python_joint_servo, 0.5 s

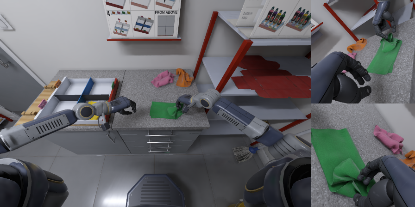R joints 57 60 -94 96 53 -53 12, 515 -160 53, 0 0 -100, 86 51 0, 26, tips 15 27 124, 24 68 125, 6 68 125, -10 40 66, -22 39 59. L joints 70 78 -113 107 102 -16 -36, 463 131 108, 23 -30 -93, -57 73 -37, 7, tips 15 -36 125, 24 -58 125, 6 -58 125, -10 -40 67, -21 -39 59. Torso joints 650. Base. Head 0 52. Camera 109 0 634, 61 0 -79, 0 -100 0
right.servo_j([0.991, 1.051, -1.638, 1.680, 0.921, -0.932, 0.211])
right.gripper.move(0.026)
right.move_thumb(0.015, 0.027, 0.124)
right.move_index(0.024, 0.068, 0.125)
right.move_middle(0.006, 0.068, 0.125)
right.move_ring(-0.010, 0.040, 0.066)
right.move_little(-0.022, 0.039, 0.059)
left.servo_j([1.227, 1.355, -1.979, 1.873, 1.786, -0.275, -0.629])
left.gripper.move(0.007)
left.move_thumb(0.015, -0.036, 0.125)
left.move_index(0.024, -0.058, 0.125)
left.move_middle(0.006, -0.058, 0.125)
left.move_ring(-0.010, -0.040, 0.067)
left.move_little(-0.021, -0.039, 0.059)
torso.move(0.650)
base.move(0.000, 0.000, 0.000)
head.move(0.000, 0.908)

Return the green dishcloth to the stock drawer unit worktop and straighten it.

right.servo_j([0.996, 0.988, -1.656, 1.717, 0.695, -0.988, 0.482])
right.move_thumb(0.015, 0.026, 0.124)
right.move_middle(0.007, 0.068, 0.125)
right.move_ring(-0.010, 0.041, 0.066)
right.move_little(-0.021, 0.039, 0.060)
left.servo_j([1.227, 1.356, -1.978, 1.873, 1.786, -0.275, -0.628])
left.move_thumb(0.015, -0.035, 0.124)
left.move_index(0.023, -0.058, 0.126)
left.move_middle(0.006, -0.058, 0.126)
left.move_little(-0.021, -0.039, 0.060)
